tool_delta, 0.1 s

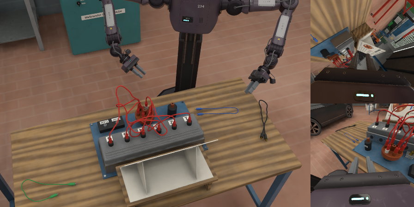R -65 1411 1445, 76 45 -47, -53 0 -85, 23. L 514 1317 1228, -62 37 -69, 31 -69 -65, 23. Base. Camera 1590, 1 76 65, 100 -1 0

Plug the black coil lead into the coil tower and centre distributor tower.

R500500500500500500500 L542483491498518470500 B500500500
